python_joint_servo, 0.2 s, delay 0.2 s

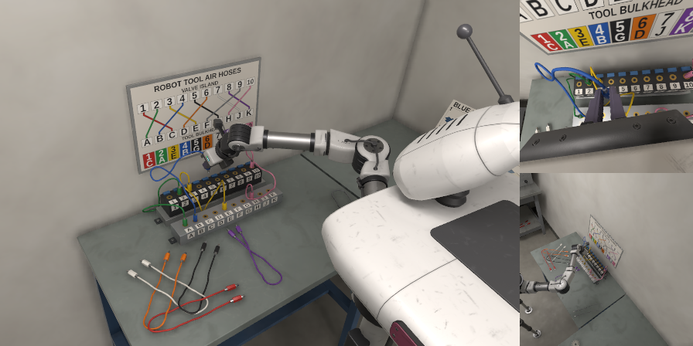R joints 39 107 -92 95 -102 57 48, 900 125 224, 62 18 -76, 28 -96 0, 12. Torso joints 619. Base. Camera -142 542 1025, 69 -41 -60, -47 -88 6
arm.servo_j([0.688, 1.866, -1.598, 1.662, -1.781, 0.999, 0.846])
arm.gripper.move(0.012)
torso.move(0.619)
base.move(0.000, 0.000, 0.000)

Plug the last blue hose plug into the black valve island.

arm.servo_j([0.570, 1.772, -1.727, 1.570, -2.149, 0.923, 1.156])
arm.gripper.move(0.000)
